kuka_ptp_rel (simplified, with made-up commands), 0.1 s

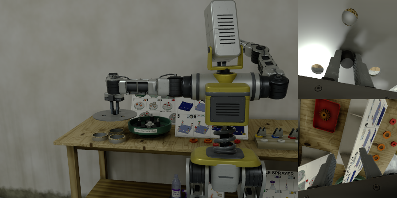R joints 114 -1 -92 42 -72 106 -71, 531 -18 363, 1 0 -100, -90 -44 -1, 45. L joints 80 89 -80 74 89 -91 -27, 348 616 154, -1 1 -100, -21 -98 -1, 23. Torso joints 449. Base. Camera -1278 110 594, 96 17 -21, 17 -98 -3

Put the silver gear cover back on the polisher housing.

R: PTP_REL {A1 0.01, A2 0.02, A3 0.01, A4 0.05, A5 0.01, A6 0.00, A7 0.03}
L: PTP_REL {A1 -0.18, A2 -0.20, A3 0.57, A4 4.23, A5 0.06, A6 -0.42, A7 4.42}
L: GRIP(0.2)
